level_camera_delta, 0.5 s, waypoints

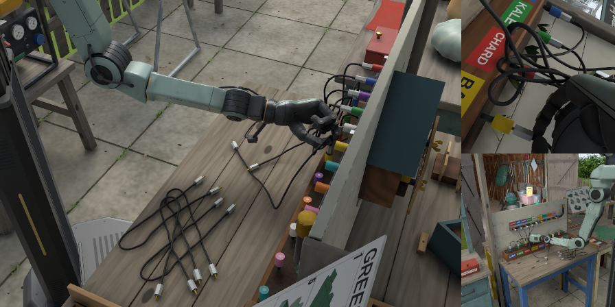R 258 814 930, 64 19 -74, 77 -11 63, 0, tips 20 45 129, 27 63 132, 9 52 83, -13 50 73. Base. Camera 980, 0 68 74, 100 0 0

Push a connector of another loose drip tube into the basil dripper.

R497519502500500502500t504516491i502483487m500501498r500500499 B500500500
